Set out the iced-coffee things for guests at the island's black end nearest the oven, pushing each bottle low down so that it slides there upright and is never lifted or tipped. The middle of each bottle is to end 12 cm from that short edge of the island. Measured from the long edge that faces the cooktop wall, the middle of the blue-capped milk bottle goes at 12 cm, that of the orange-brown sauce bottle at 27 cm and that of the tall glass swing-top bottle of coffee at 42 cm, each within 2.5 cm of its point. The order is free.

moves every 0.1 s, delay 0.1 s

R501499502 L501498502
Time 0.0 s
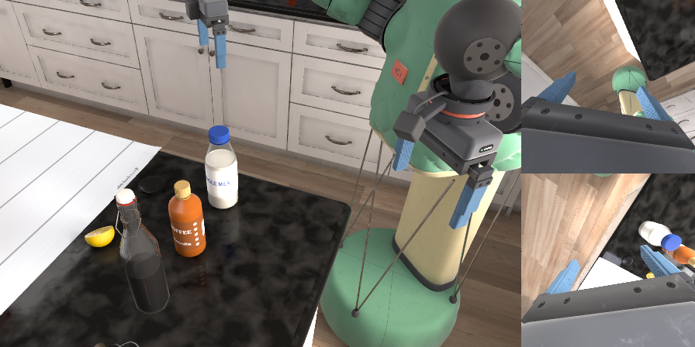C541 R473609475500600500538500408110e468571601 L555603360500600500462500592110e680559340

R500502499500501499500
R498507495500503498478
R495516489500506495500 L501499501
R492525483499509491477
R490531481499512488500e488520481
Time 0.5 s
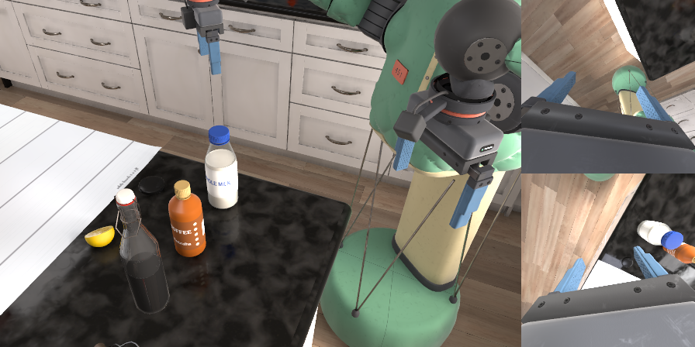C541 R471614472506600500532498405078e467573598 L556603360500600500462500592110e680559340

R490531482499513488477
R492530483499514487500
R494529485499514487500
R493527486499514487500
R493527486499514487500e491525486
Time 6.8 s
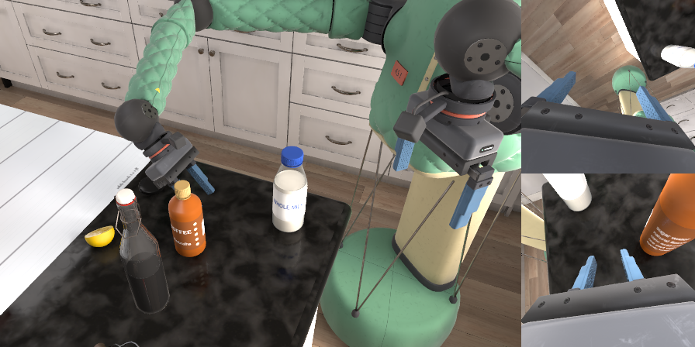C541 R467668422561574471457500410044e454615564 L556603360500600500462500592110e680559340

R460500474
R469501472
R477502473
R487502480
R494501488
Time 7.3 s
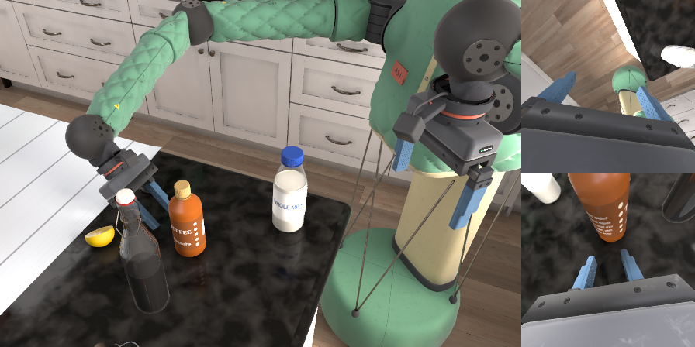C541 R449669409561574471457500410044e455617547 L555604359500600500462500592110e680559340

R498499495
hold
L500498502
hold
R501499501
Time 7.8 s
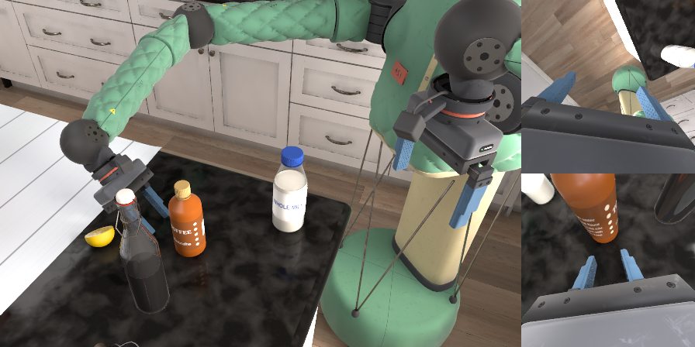C541 R448669406560574471457500410044e455618543 L555603360500600500462500592110e680559340

R504500500
R508502498500499500500
R513505495 L502498501
R518508493
R519506493
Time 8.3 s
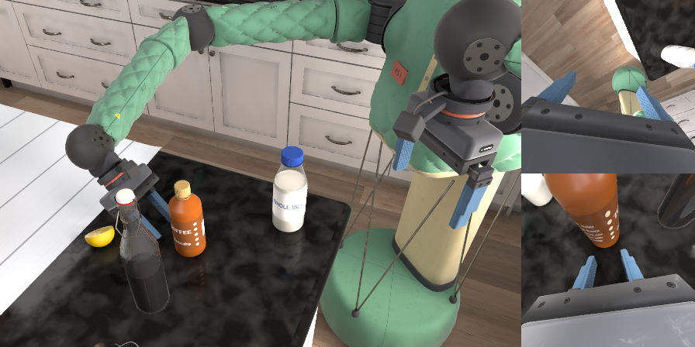C541 R452671404561574472458500409044e455619541 L556603359500600500462500592110e680559340

R517503494
R516500494e501501488
R517499493
R520499492
R524499490500500500497 L501499502
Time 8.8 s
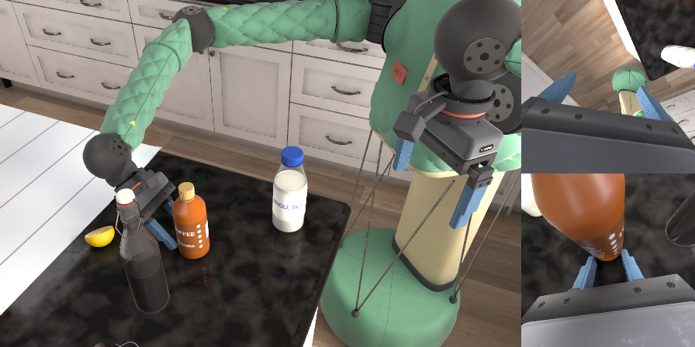C541 R461673400561574472458500409044e456619539 L555603360500600500462500592110e680559340

R525499490500500500496
R525498490500500500509
R525498490500500500490
R526498490500500500503
R526498490
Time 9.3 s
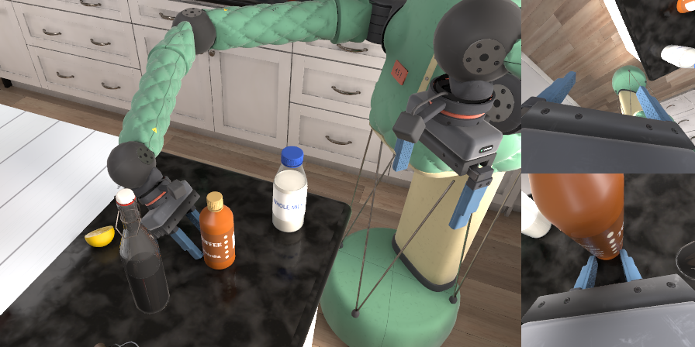C541 R474673394561575472458500409043e457619535 L555604360500600500462500592110e680559340

R526498489e504501483
R525498490e504500485
R526498490e505501483
R524498490e504503483
R522498491e505504484
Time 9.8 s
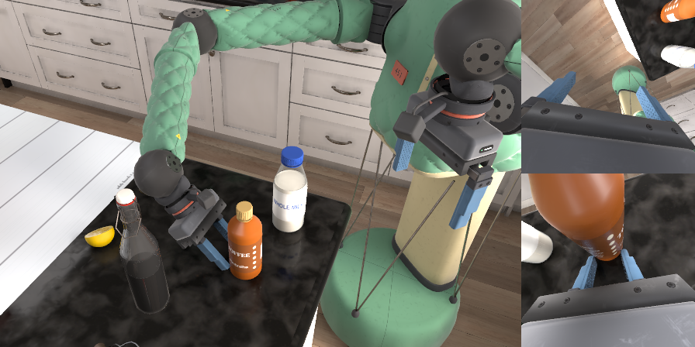C541 R488674388560575472458500409044e458617530 L556604360500600500462500592110e680559340

R516498494e503502487
R512501497
hold
R503500501
hold
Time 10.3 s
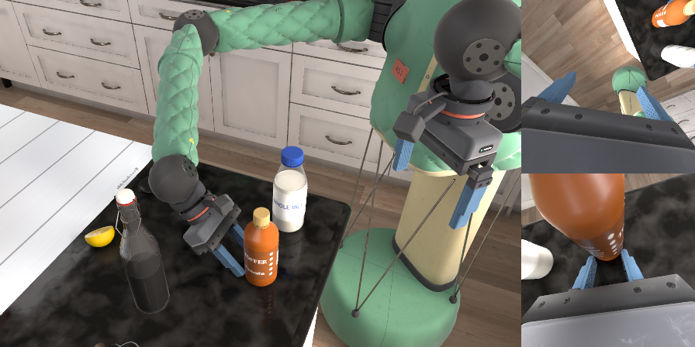C541 R494673385560575472458500409044e459617526 L556604360500600500462500592110e680558340

hold
hold
R494497504
R486496507
R472495512499501500500
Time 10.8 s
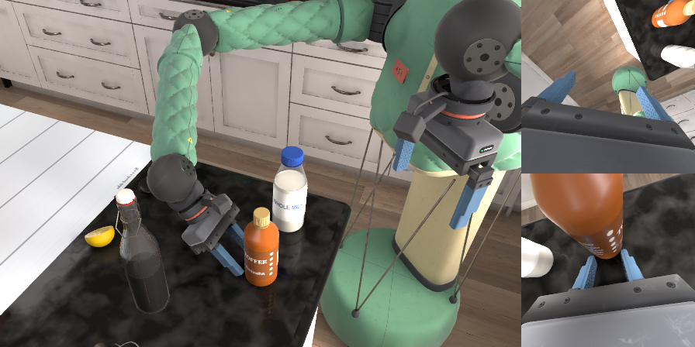C541 R492673385560575472458500409044e459617527 L556603360500600500462500592110e680558340

R461493515499502500500
R452492514500505500500
R449491509500508500500e499499505
R447491503500510500500
R445491498500511501500
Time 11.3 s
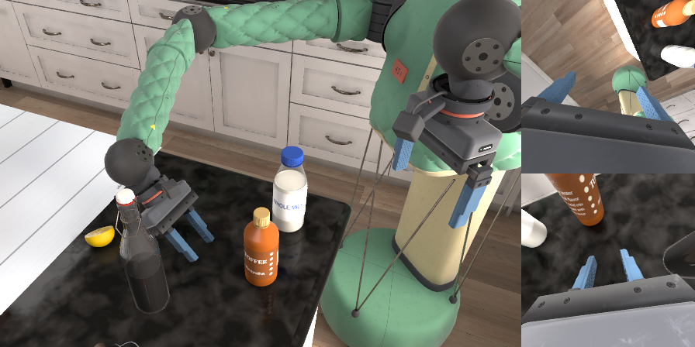C541 R468670391558574466450500414044e457617534 L555603360500600500462500592110e680558340

R447494490500510501500
R451495483500509500500
R457498478500508500500e511506463 L501498501
R467501477499506501500
R480501482499504501500
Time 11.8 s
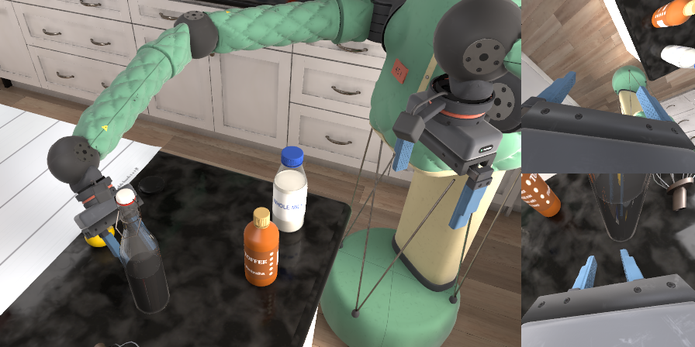C541 R442668382552574457436500423044e459617526 L555603359500600500462500592110e680558340

R490502490
R496500496 L501498503
hold
hold
hold
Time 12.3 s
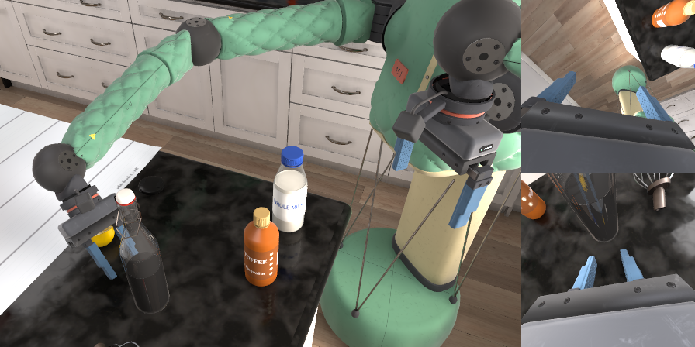C541 R437669378550574456434499425044e461619519 L555603360500600500462500592110e680558340

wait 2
R503500499
R507502496
R512505491501500500500
R515507488
R516506488
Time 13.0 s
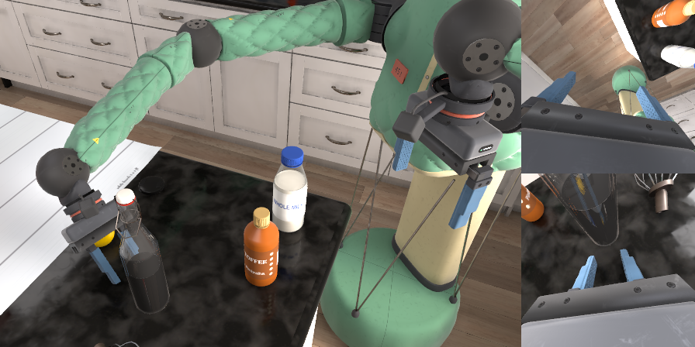C541 R440671376550574456434500425044e462619517 L555603360500600500462500592110e680558340

R515503490
R514500492 L501498502
R516499493
R520498491
R524498489
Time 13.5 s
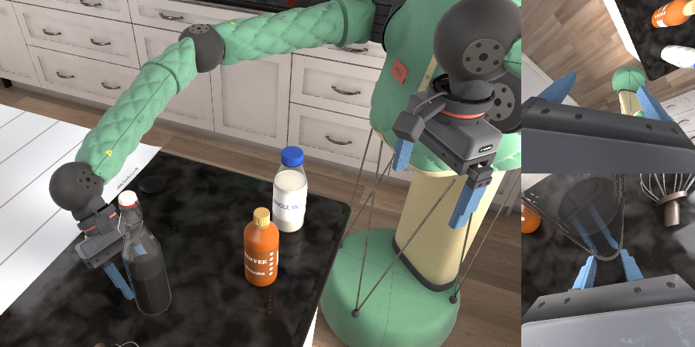C541 R447673370550575456434500425044e463620513 L555603360500600500462500592110e680558340

R526498488e507500484
R526498488
R525498488
R526499488
R525499488
